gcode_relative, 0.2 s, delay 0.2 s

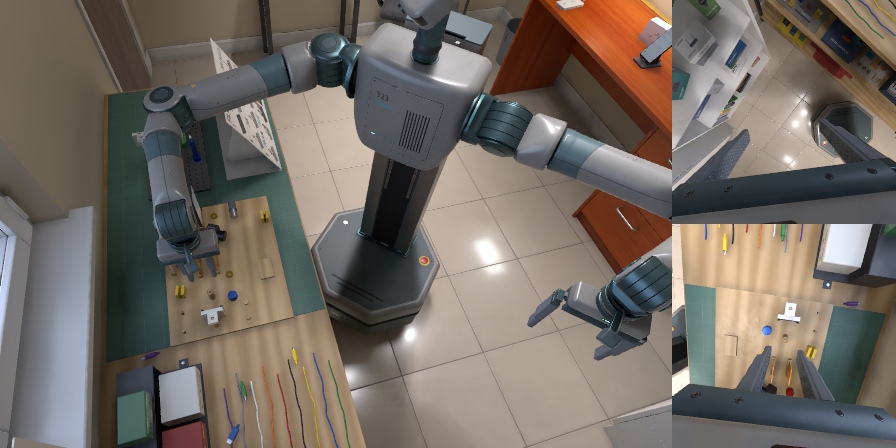R 650 -279 926, -1 -1 -100, 70 -71 0, 46. L 433 533 1089, 0 0 -100, 0 -100 0, 128. Base. Camera 930 214 1928, -49 -23 -84, -48 87 5

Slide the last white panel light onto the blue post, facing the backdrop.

T1 G91 G1 X13.1 Y11.7 Z-27.2
